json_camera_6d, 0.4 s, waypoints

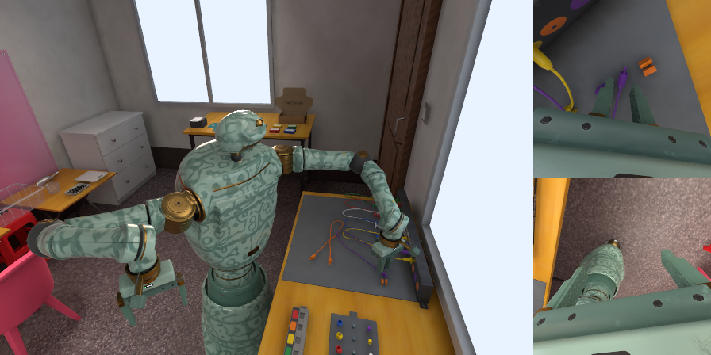R -258 316 700, 5 87 49, -91 25 -34, 110. L 428 327 1065, 4 87 49, -87 28 -41, 26. Base. Camera 860, -5 -87 -48
{"right": {"position": [-0.258, 0.316, 0.700], "rotation": [0.417, 0.427, -0.802, -0.907, 0.246, -0.341], "gripper": 0.110}, "left": {"position": [0.428, 0.327, 1.065], "rotation": [0.497, 0.408, -0.766, -0.867, 0.278, -0.414], "gripper": 0.026}, "base": [0.000, 0.000, 0.000]}

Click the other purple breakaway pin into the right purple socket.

{"right": {"position": [-0.257, 0.316, 0.700], "rotation": [0.417, 0.427, -0.802, -0.907, 0.246, -0.341], "gripper": 0.110}, "left": {"position": [0.429, 0.347, 1.078], "rotation": [0.510, 0.398, -0.762, -0.859, 0.276, -0.431], "gripper": 0.026}, "base": [0.000, 0.000, 0.000]}
